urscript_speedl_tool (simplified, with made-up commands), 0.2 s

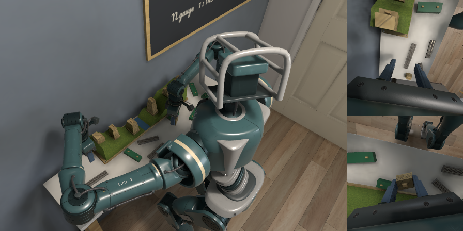R 37 971 830, 0 100 0, -30 0 -95, 40. L -316 877 552, 0 100 1, 72 0 -69, 50. Base. Camera 1034, 3 75 66, 100 -3 0

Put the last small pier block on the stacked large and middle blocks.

right: speedl(in_tool([-0.117, 0.055, -0.045, 0.00, 0.01, -0.70]), a=5)
right: rq_move(185)
left: speedl(in_tool([-0.200, 0.075, 0.073, 0.02, -0.03, 0.04]), a=5)
left: rq_move(140)
set_base([0.000, 0.000, 0.00])
